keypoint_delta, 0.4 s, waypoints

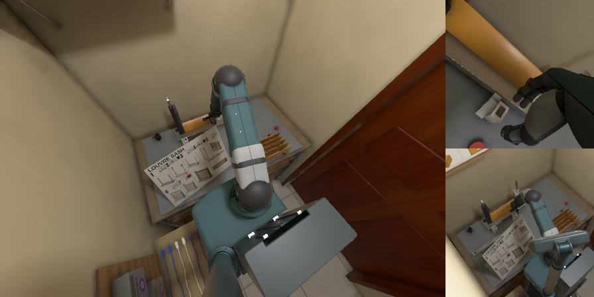R -58 809 675, 12 98 -18, -33 21 92, 42, tips 15 18 124, 24 76 126, 6 76 125. Base. Camera 1695, 0 86 51, 100 0 0

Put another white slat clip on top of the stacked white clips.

R488545499499501506500499497t500500500i500499500m500499500 B500500500
